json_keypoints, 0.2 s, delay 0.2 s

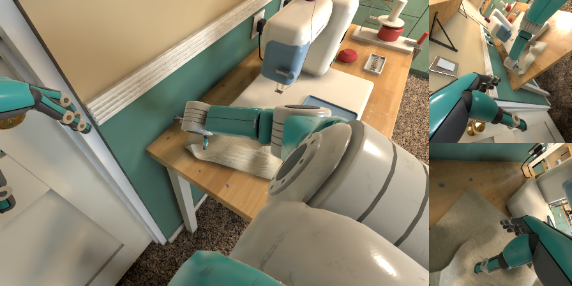R 304 -377 782, 0 5 -100, 3 -100 -5, 63, tips 10 -8 81, 14 70 82, 3 70 83, -8 70 80, -19 68 67. L 247 -67 1109, 0 0 -100, -26 97 0, 63, tips 10 8 81, 14 -69 82, 3 -70 83, -8 -70 80, -19 -69 68. Head -55 52. Camera 82 -63 1256, 35 -50 -79, -82 -57 0
{"right": {"points": [304.0, -382.3, 902.0, 302.8, -335.1, 784.1, 305.2, -418.4, 780.2], "thumb": [10.2, -7.6, 81.1], "index": [13.8, 70.0, 81.8], "middle": [2.6, 69.9, 82.8], "ring": [-8.0, 70.0, 80.1], "little": [-18.7, 68.4, 67.2]}, "left": {"points": [247.5, -67.3, 1229.2, 236.4, -26.9, 1109.3, 258.0, -107.4, 1109.2], "thumb": [9.9, 7.6, 81.3], "index": [13.9, -69.4, 82.1], "middle": [2.6, -69.7, 82.7], "ring": [-8.3, -70.2, 80.2], "little": [-18.6, -68.7, 67.6]}, "head": [-0.960, 0.908]}

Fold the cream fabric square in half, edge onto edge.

{"right": {"points": [259.3, -380.2, 910.8, 250.6, -339.7, 790.7, 268.8, -421.1, 790.9], "thumb": [10.2, -7.7, 81.1], "middle": [2.7, 69.8, 82.8], "ring": [-7.9, 70.1, 80.1], "little": [-18.6, 68.5, 67.1]}, "left": {"points": [246.5, -67.7, 1229.5, 235.6, -27.2, 1109.6, 257.2, -107.8, 1109.5]}, "head": [-0.962, 0.905]}
